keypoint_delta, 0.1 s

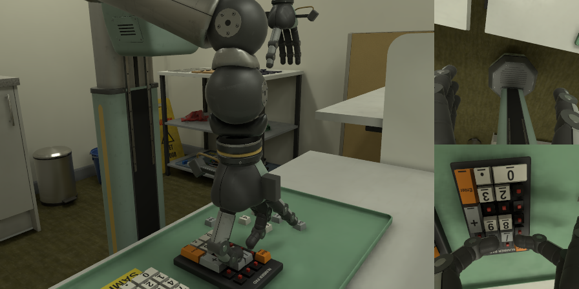R 34 293 462, 5 100 5, 63 -7 77, 17, tips 0 -18 129, 23 96 135, 0 17 131, -23 102 130. L 178 51 1041, 0 100 0, -53 0 -85, 126, tips 0 76 145, 23 -74 147, 0 -74 147, -23 -74 147. Base. Camera 327, 0 27 96, 100 2 0

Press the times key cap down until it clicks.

R499506500498501496503500503t500500500i500503497m500500500r500500499 L500500500499500500499500500 B500500500
